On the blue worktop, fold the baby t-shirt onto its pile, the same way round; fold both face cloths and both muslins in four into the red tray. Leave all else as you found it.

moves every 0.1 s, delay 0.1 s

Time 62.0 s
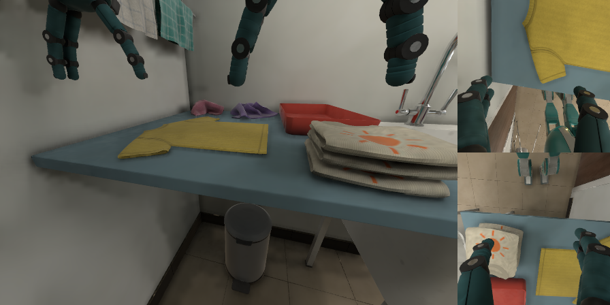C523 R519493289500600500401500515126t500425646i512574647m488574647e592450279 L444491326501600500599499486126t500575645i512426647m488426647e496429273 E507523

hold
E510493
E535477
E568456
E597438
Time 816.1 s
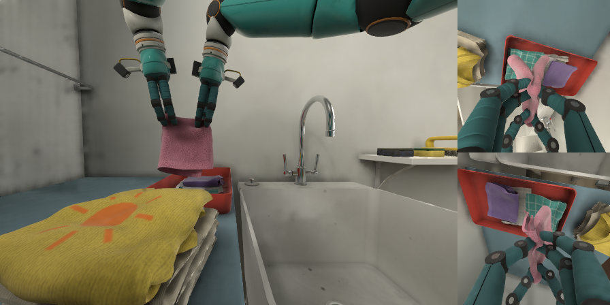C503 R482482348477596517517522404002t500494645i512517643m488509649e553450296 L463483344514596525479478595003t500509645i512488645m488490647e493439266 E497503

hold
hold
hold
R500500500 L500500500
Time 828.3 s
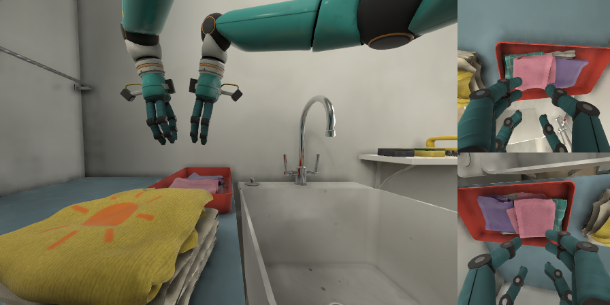C503 R482492348480596520497520402037t500473646i512526647m488526646e554454297 L462494348520596520499480598036t500527645i512474647m488474646e487440272 E497503

R504502504498506502500 L482498494499500501500
R504503505498509504500 L473497492498500501500
R504504506497511505500 L468498491e487492505
R503505508496513506500 L470498492499500501500
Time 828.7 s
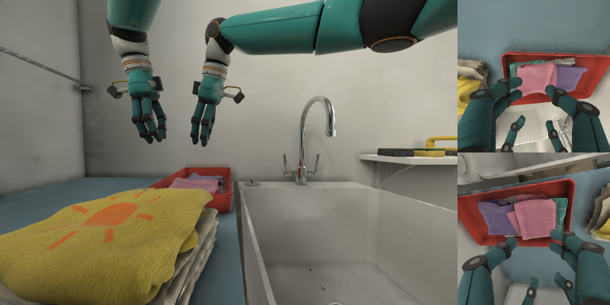C503 R483493350479596519486517402053t500464646i512534647m488534646e555455297 L454493346519597518499482598036t500527645i512474647m488474646e485440273 E497503

R500505508496514506500 L475497493
R499506508496514506500 L480498494499500501500
R498505509497514507500 L482497495499500501500
R497506509497515507500e500503501 L484498495
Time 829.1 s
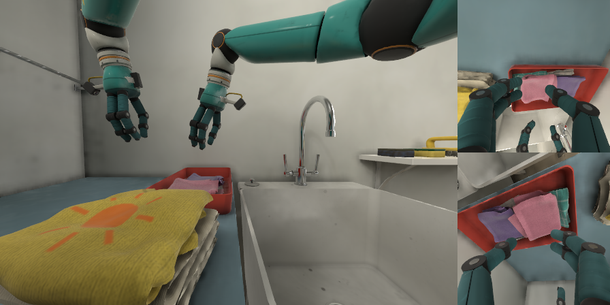C503 R483495353474595519465509407054t500464645i512535646m488535646e556458297 L443492343518597517499482598036t500527645i512474647m488474646e480437275 E497503

R497507509496515506500e499502500 L486499496499500501500
R496506509496515507500 L487499496
R496507509496515507500 L488500496
R496507509496515507500 L489499497499500501500
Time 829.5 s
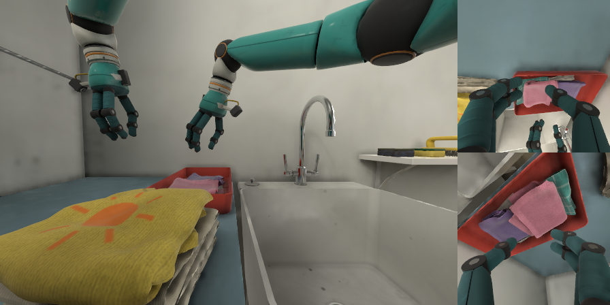C503 R482498357469593520444499417054t500464645i512535646m488535646e556459298 L437491341517597516500483599036t500527645i512474647m488474646e478437276 E497503

R495508508496515507500 L490499497
R495508507496514506500 L491499498e494496501
R494508507496514506500 L492499498
R493509507496515507500 L493499498
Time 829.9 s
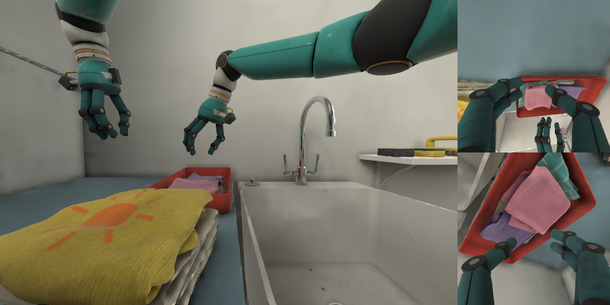C503 R479502361464591522426486434054t500464645i512535646m488535646e554463298 L432491340516597516500484599036t500527645i512474647m488474646e475435277 E497503

R493511508497515507500 L493500497
R494512509497515507500 L493499498
R494514510496515506500 L493499498499500500500
R493518514496513506500 L494500498
